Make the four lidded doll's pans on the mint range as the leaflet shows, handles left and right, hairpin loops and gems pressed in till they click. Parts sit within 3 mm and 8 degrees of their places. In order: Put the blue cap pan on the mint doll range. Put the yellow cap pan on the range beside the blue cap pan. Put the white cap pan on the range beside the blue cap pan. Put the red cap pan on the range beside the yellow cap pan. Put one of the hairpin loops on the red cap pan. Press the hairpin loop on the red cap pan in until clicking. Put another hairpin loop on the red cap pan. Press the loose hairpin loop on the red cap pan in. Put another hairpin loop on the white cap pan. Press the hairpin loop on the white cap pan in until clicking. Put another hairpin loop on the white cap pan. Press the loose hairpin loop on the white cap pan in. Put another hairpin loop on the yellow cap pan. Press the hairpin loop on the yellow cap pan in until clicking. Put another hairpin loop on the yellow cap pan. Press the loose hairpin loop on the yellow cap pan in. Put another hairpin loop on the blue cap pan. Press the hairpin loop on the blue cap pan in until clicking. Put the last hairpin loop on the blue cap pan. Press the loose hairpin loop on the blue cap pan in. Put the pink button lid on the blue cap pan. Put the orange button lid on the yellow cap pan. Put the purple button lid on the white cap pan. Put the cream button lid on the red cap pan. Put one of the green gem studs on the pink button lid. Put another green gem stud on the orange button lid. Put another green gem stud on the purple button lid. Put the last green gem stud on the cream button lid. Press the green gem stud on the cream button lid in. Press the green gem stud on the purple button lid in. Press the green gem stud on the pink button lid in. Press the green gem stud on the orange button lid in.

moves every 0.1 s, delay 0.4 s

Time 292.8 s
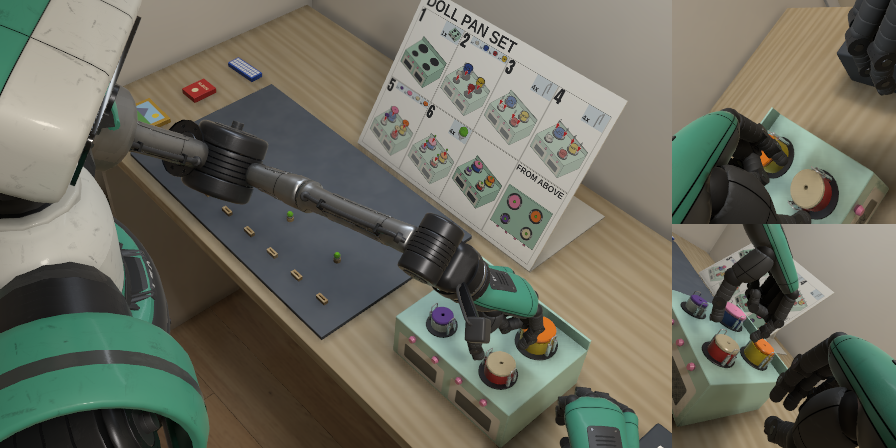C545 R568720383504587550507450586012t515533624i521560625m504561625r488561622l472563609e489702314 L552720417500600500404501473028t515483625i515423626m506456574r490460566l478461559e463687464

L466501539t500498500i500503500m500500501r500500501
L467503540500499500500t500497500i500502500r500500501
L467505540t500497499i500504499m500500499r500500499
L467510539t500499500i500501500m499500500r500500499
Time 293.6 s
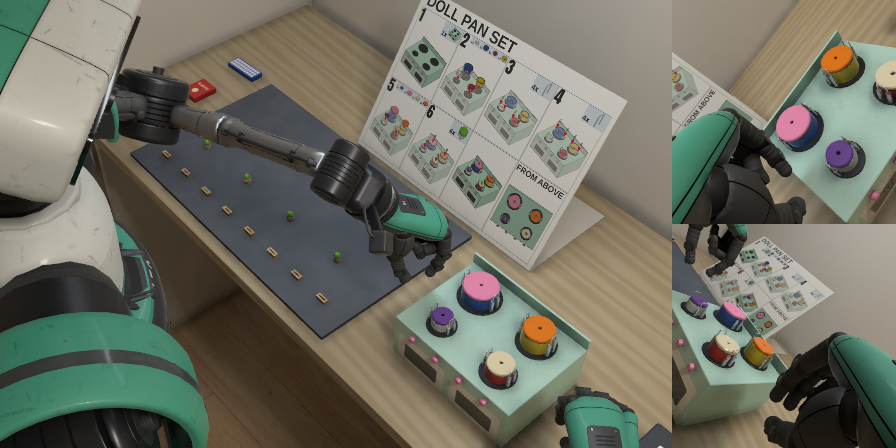C545 R568720383504587550507450586012t515533624i521560625m504561625r488561622l472563609e489702314 L526719447501600501404501472009t515471624i515436625m507456574r490460566l479461559e433683490

L471526533t500501500i500498500m500500502r500500501l500500501
L472525532t500501500
L475522528
L482516520500499500500
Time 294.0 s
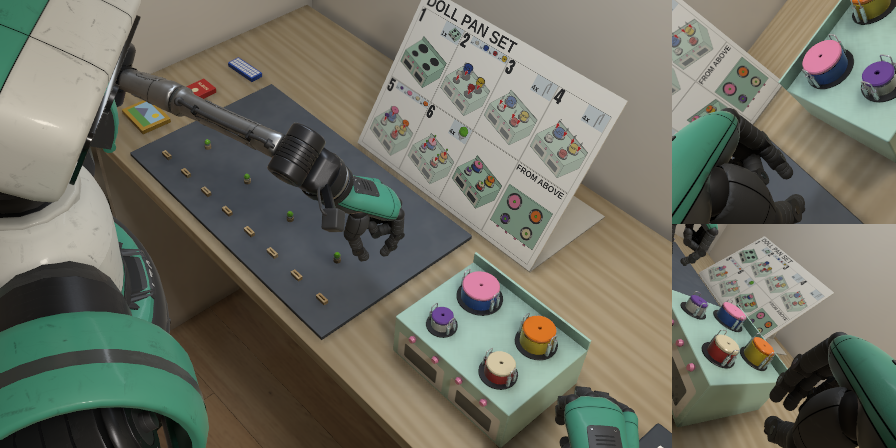C545 R568720383504587550507450586012t515533624i521560625m504561625r488561622l472563609e489702314 L510729465500600500404500471007t515469624i515438625m507456573r490460565l479461559e410670500

L489510513
hold
L499501502
hold
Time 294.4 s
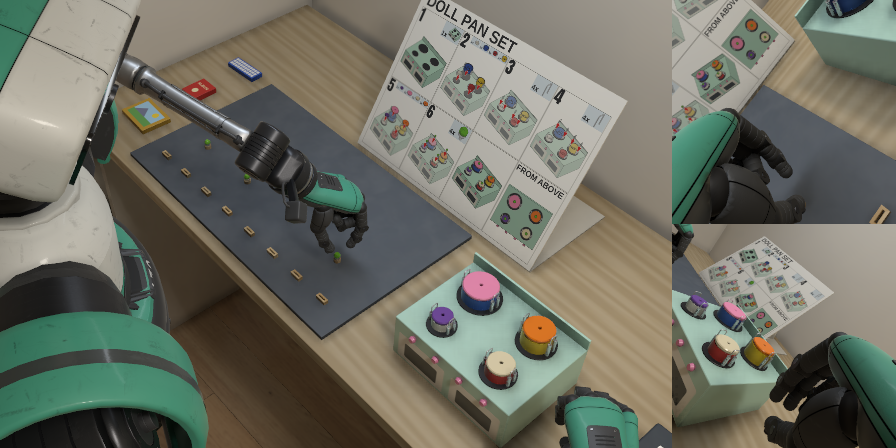C545 R568720383504587550507450586012t515533624i521560625m504561625r488561622l472563609e489702314 L500738477500600500405500470008t515470624i515437625m506456575r490460566l478461559e403662503

hold
L502502500
L505506500500499500500
L507511501
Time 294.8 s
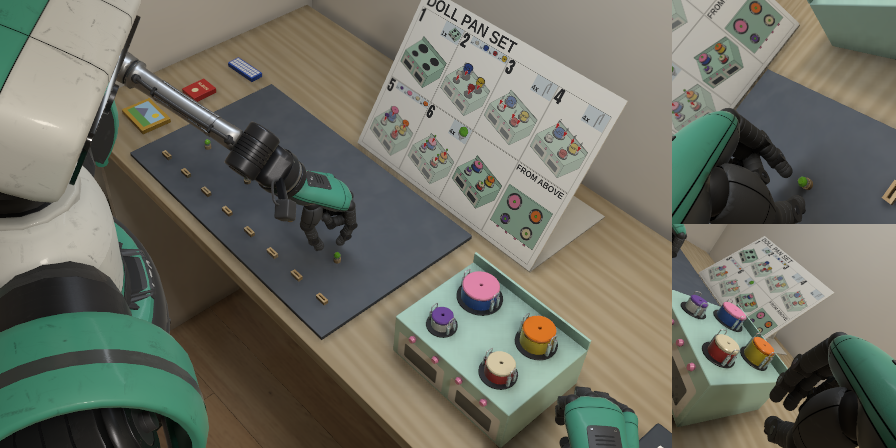C545 R568720383504587550507450586012t515533624i521560625m504561625r488561622l472563609e489702314 L497741480500600500405500469009t515470624i515436625m506456575r490460566l478461559e401659503

L507514501
L504513501
L501509500
L499505500
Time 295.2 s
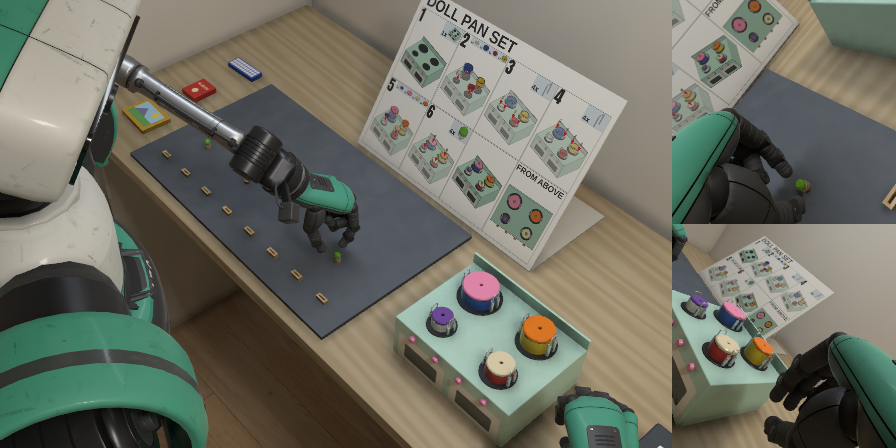C545 R568720383504587550507450586012t515533624i521560625m504561625r488561622l472563609e489702314 L499742480500600500405500469009t515470624i515436625m506456575r490460566l478461559e401661502

L499501499500499500500
hold
Lt500497500i500501500
Lt500495500i500503501
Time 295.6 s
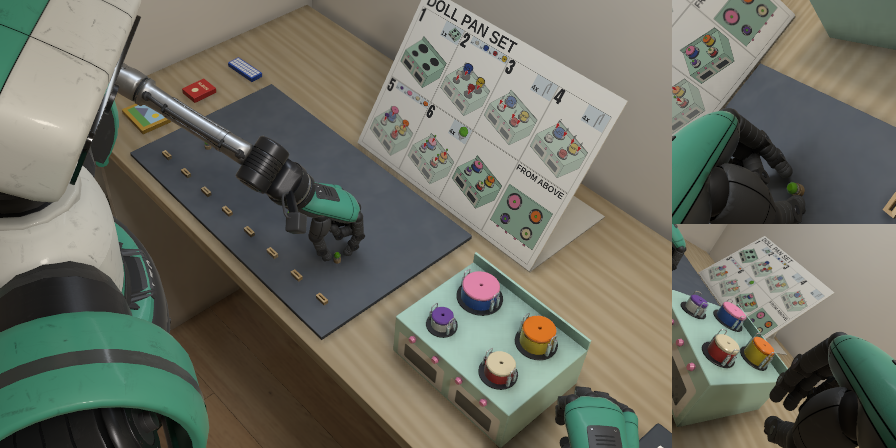C545 R568720383504587550507450586012t515533624i521560625m504561625r488561622l472563609e489702314 L500747481500600500405500469009t515470624i515436625m506456575r490460566l478461559e403666501

L500500500
Lt500496500i500504500
Lt500496500i501506500
Lt500496500i501506500
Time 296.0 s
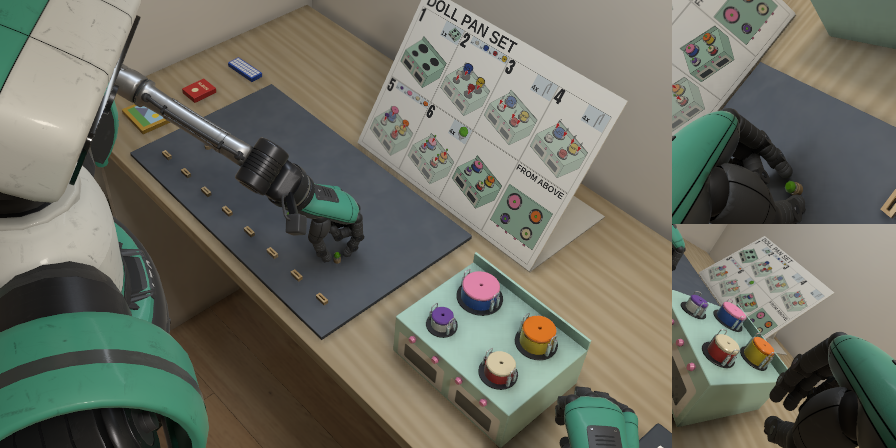C545 R568720383504587550507450586012t515533624i521560625m504561625r488561622l472563609e489702314 L500747481500600500405500468007t515469624i516437625m506456575r490460566l478461559e403666501

Lt500499500i500501500
Lt500496499i500504498m500500498r500500499
Lm500500497r500500497l501500498
Lt501494498i501506498m500500497
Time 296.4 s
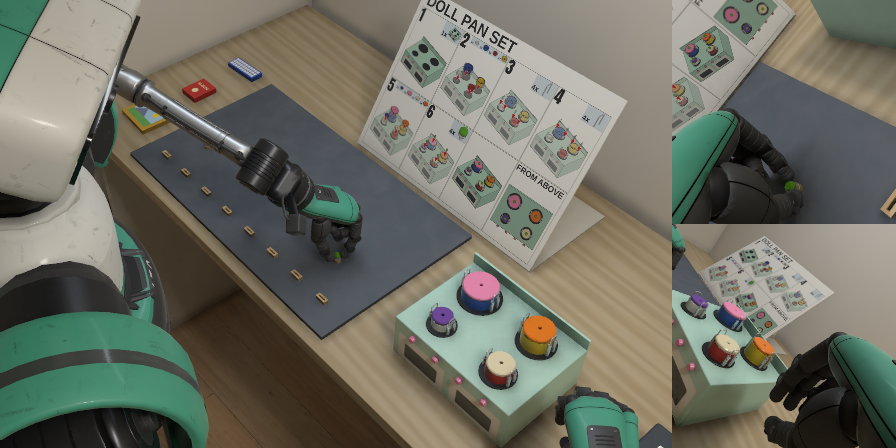C545 R568720383504587550507450586012t515533624i521560625m504561625r488561622l472563609e489702314 L500747481500600500405500468001t515464625i516441626m506456575r490460566l478461559e403666501

Lm500500497r500500497l500500497
Lm500500497r500499498
Lm500500497r500499498l500499498
L500499500
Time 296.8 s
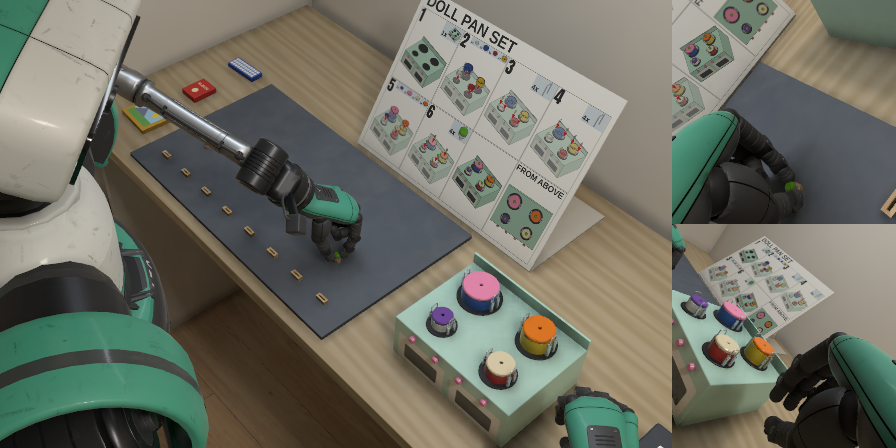C545 R568720383504587550507450586012t515533624i521560625m504561625r488561622l472563609e489702314 L500747481500600500405500468000t515464625i516442625m507456573r490460564l479461558e403666501

L500497500
L500495500
L500493500
L501491500
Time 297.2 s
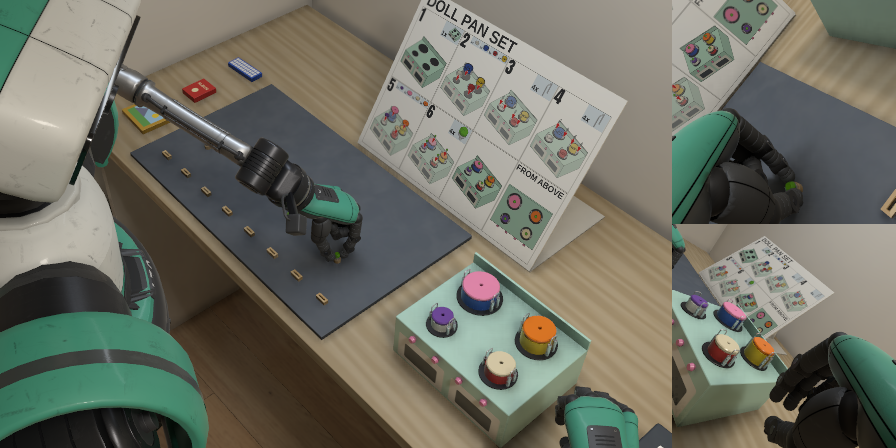C545 R568720383504587550507450586012t515533624i521560625m504561625r488561622l472563609e489702314 L500747481500600500405500468000t515464624i516442625m507456569r490459561l479460555e403666501

L504484498
L508476495
L518472489500501500500
L528473482
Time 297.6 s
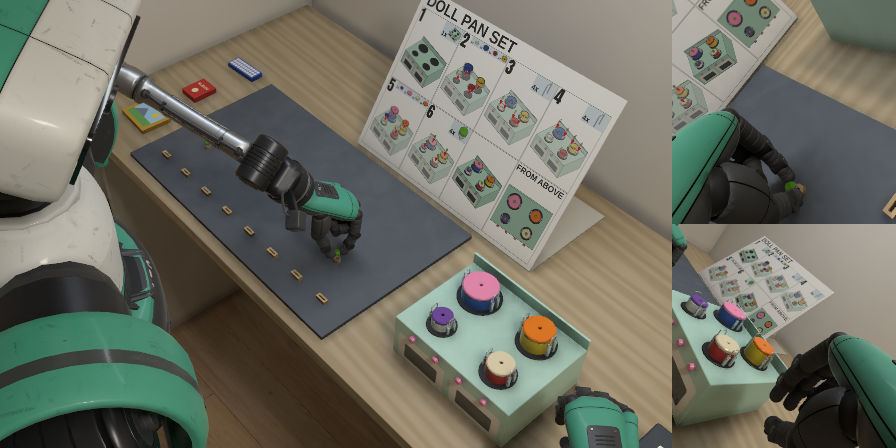C545 R568720383504587550507450586012t515533624i521560625m504561625r488561622l472563609e489702314 L500745481500600500405500468000t515464624i516442625m507456569r490459561l479460555e403665501

L536473477
L539473475e538524491
L540473474
L540474474
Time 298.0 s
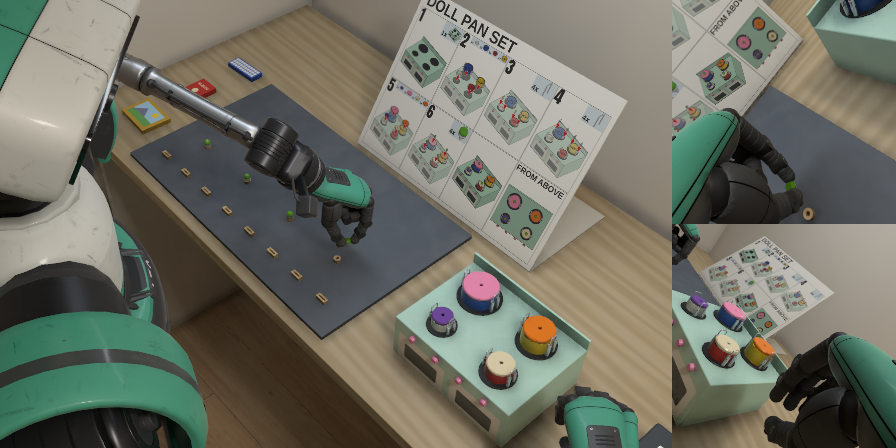C545 R568720383504587550507450586012t515533624i521560625m504561625r488561622l472563609e489702314 L506735477500600500405500468000t515464624i516442625m507456569r490459561l479460555e405665502

L541477473501501500500
L542482472
L543489471
L542495472
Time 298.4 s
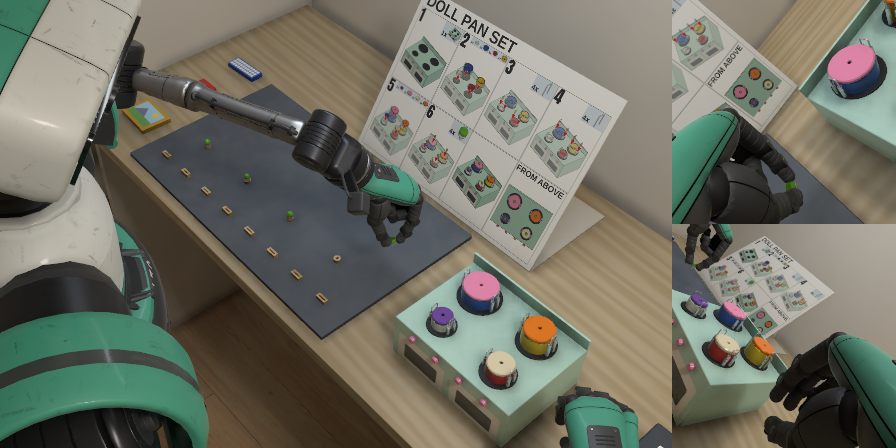C545 R568720383504587550507450586012t515533624i521560625m504561625r488561622l472563609e489702314 L525722465500600500405500468000t515464624i516442625m507456569r490459561l479460555e425677496

L535500476
L527504482
L515509490
L506512496
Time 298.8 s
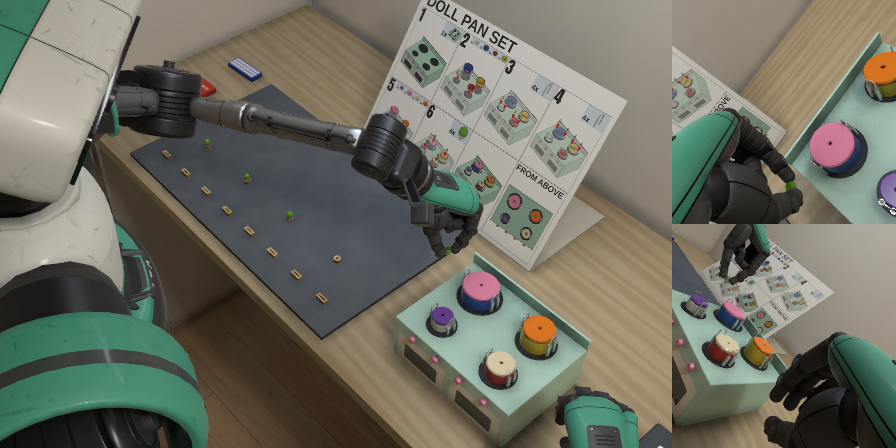C545 R568720383504587550507450586012t515533624i521560625m504561625r488561622l472563609e489702314 L541717454499600500405499469000t515464624i516442625m507456569r490459561l479460555e441681489

L501509500
hold
hold
hold
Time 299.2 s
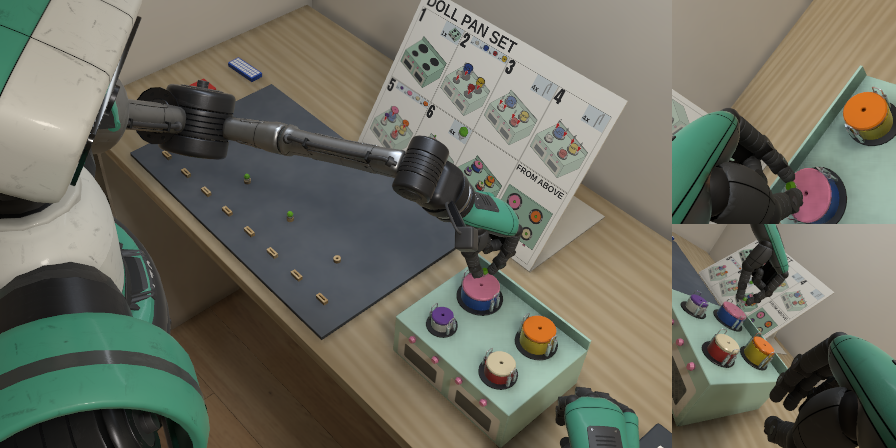C545 R568721383504587550507450586012t515533624i521560625m504561625r488561622l472563609e489702314 L551720448499600500405500469000t515464624i516442625m507456569r490459561l479460555e453683480

L499500500
L498500499499500501500
L498501499
L498501500
L499501500
Le501497502
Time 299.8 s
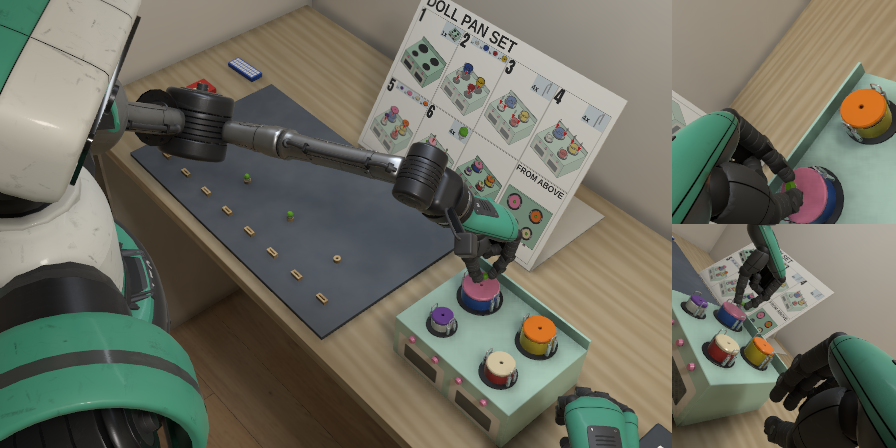C545 R568720383504587550507450586012t515533624i521560625m504561625r488561622l472563609e489702314 L551722448500600500405500469000t515464624i516442625m507456569r490459561l479460555e452684479

hold
hold
L500502500
L499503501
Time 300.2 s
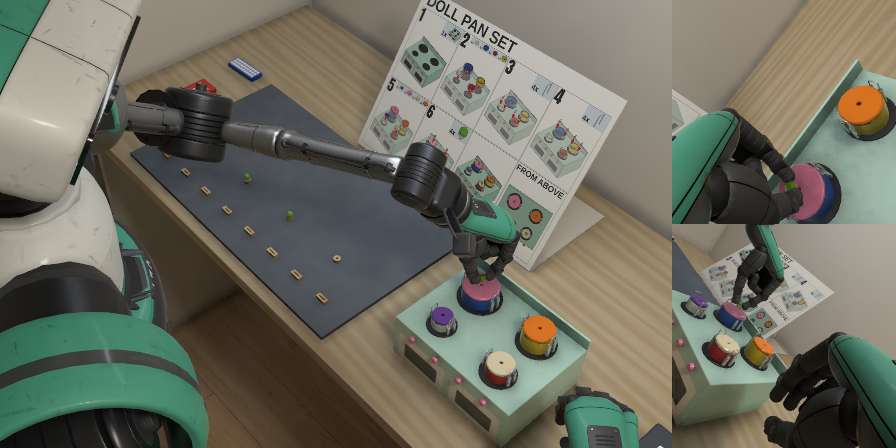C545 R568720383504587550507450586012t515533624i521560625m504561625r488561622l472563609e489702314 L550722447499600499405499469000t515464624i516442625m507456569r490459561l479460555e452684480

L499504500
L500503500
hold
hold
